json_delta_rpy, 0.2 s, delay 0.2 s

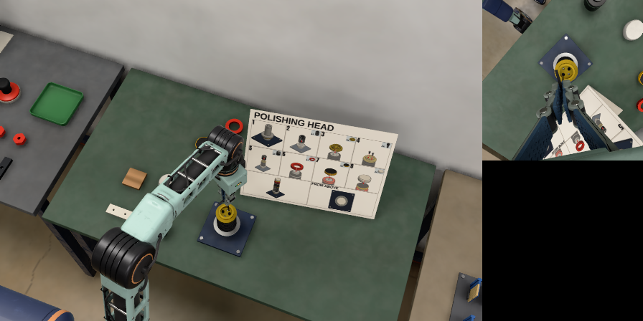R 459 -126 245, -1 0 -100, 62 78 0, 3. Base. Camera -153 -289 1614, 47 10 -88, 20 -98 0

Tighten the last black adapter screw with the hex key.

{"arm": {"position": {"x": 0.5, "y": -1.5, "z": 0.1}, "rotation": {"roll": 0.1, "pitch": 0.0, "yaw": 20.8}, "grip": 0.00}}
